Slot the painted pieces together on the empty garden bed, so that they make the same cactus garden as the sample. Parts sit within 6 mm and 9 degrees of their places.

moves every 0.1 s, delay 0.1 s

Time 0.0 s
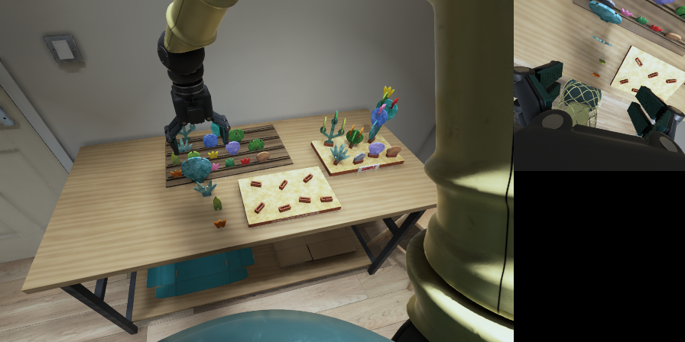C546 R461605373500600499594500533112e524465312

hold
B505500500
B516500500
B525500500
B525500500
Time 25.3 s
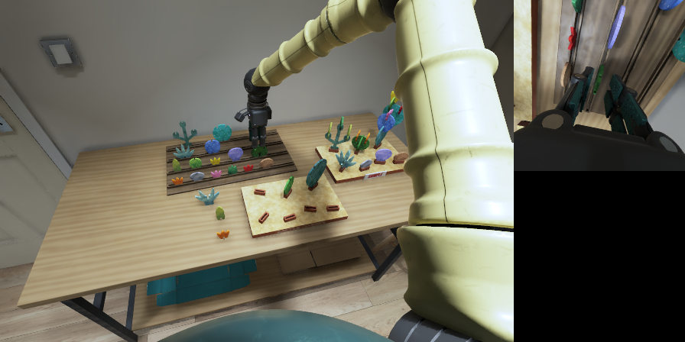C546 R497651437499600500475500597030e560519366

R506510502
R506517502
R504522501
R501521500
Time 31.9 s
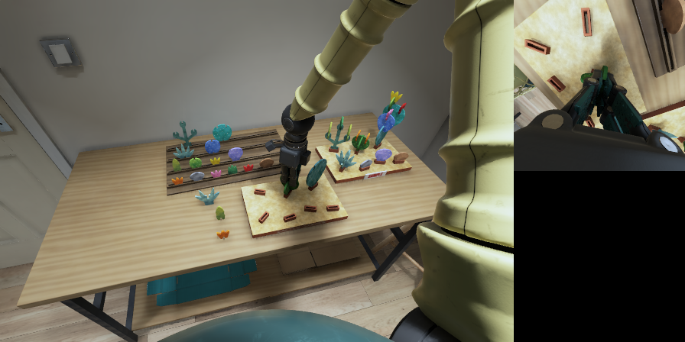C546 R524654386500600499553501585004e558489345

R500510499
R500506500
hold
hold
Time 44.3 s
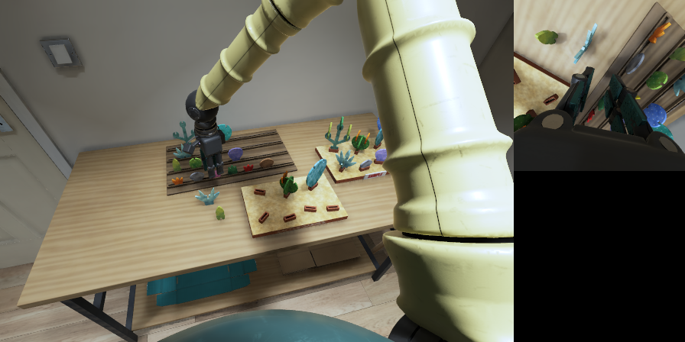C546 R455649396500600499453501588029e530506358

R445510506501512501500
R449509505501511501500
R455510505501510501500
R462510505500508501500
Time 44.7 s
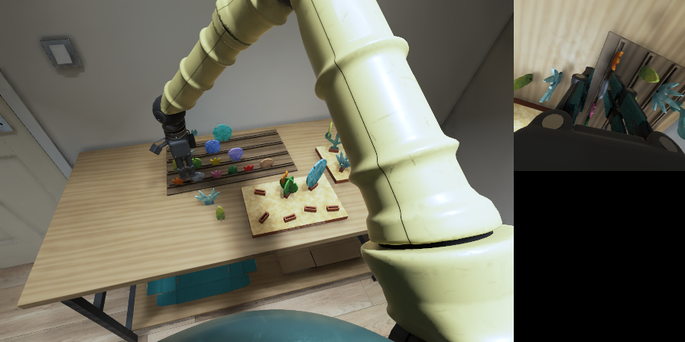C546 R430654399500600499471501596029e511514358

R471509504500505501500
R481508502501503500500
R490505501
R496503500
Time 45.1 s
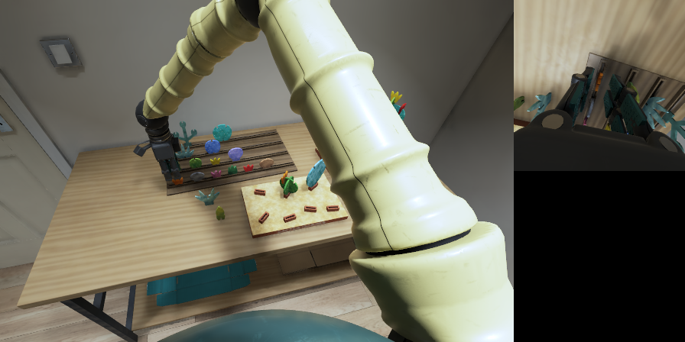C546 R423658400500600499475501597029e503520358

R500501501
hold
hold
hold
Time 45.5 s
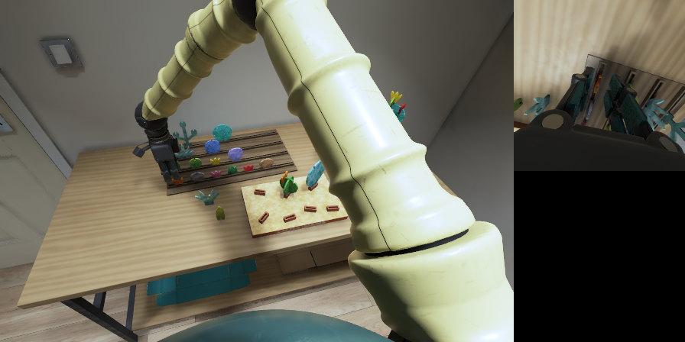C546 R423658400500600500475500597029e502520358

hold
R504504501
R508509502
R507513501
R504515501
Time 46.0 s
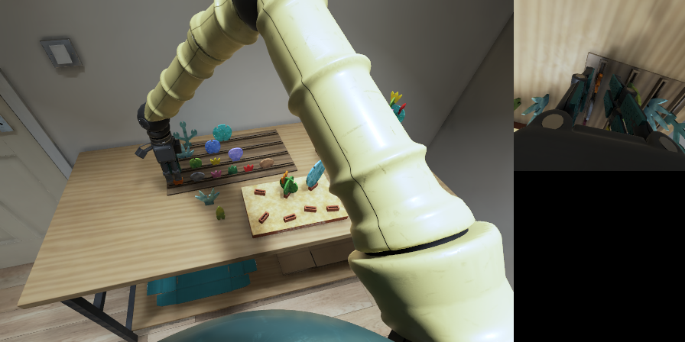C546 R425660400500600500475500597029e503521359

R501512500
R500508500
hold
R500501499
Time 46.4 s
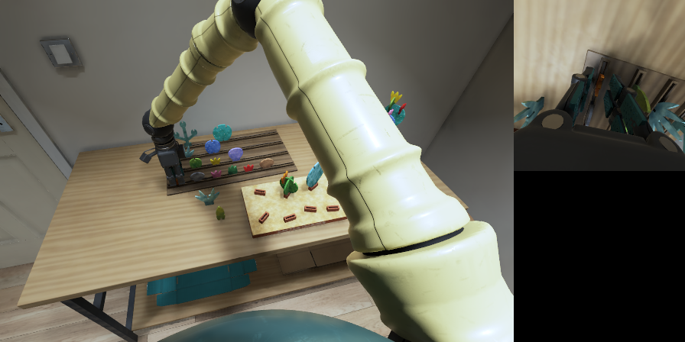C546 R426665400500600500475500597029e502524360

R500500499500500500471
hold
hold
hold
